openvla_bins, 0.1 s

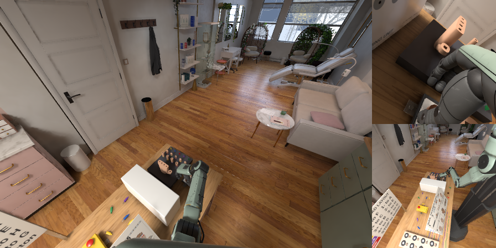R -21 396 967, 0 77 64, -82 -37 44, 50, tips 21 17 149, 31 86 150, 8 86 150, -14 49 80. Base. Head -86 40. Camera 1817, 0 -76 -64

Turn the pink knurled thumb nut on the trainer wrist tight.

126 125 131 128 128 128 86 128 130 128 128 128 128 128 128 128 128 128 128 128 128 128 128 128
